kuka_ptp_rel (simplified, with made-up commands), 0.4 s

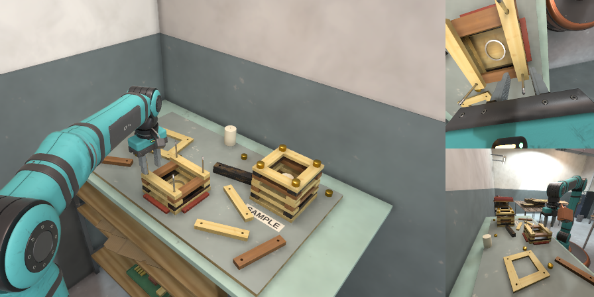R joints -38 -6 107 0 79 -58, 478 326 129, 0 0 -100, -99 -10 0, 41. Base. Camera 43 -439 789, 58 59 -57, 73 -69 2

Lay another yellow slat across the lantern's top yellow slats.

PTP_REL {A1 8.25, A2 -0.64, A3 -3.21, A4 0.15, A5 3.89, A6 -2.07}
